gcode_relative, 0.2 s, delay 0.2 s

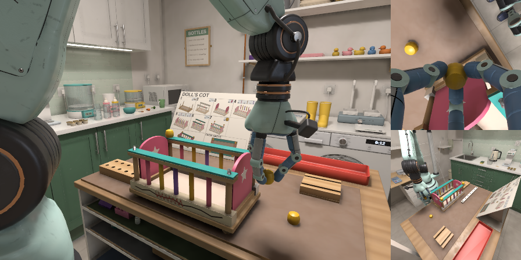R 335 -218 157, 0 0 -100, -38 93 0, 21, tips 0 -19 146, 16 10 146, -15 9 146. Base. Camera -90 -329 354, 81 54 -24, 55 -84 -1

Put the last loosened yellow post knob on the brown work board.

G91 G1 X3.6 Y-10.2 Z-40.6 A0.1 B-0.1 C-13.0 S6.2
